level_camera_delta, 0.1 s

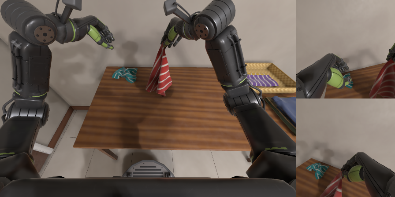R 69 212 460, -38 86 33, 5 -34 94, 0, tips 15 41 125, 22 51 126, 4 50 126, -12 46 122, -28 49 109. L -147 194 429, 50 79 34, 9 35 -93, 22, tips 15 -29 124, 21 -65 125, 4 -66 125, -13 -66 122, -28 -67 109. Base. Head 0 52. Camera 1353, 0 79 61, 100 0 0

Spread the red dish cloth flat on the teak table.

R500500500t502518493i498488495m500494497l500501500 L500500500500500500501t500500500i500500500m500500500r500500500l500500500 B500500500 E501500
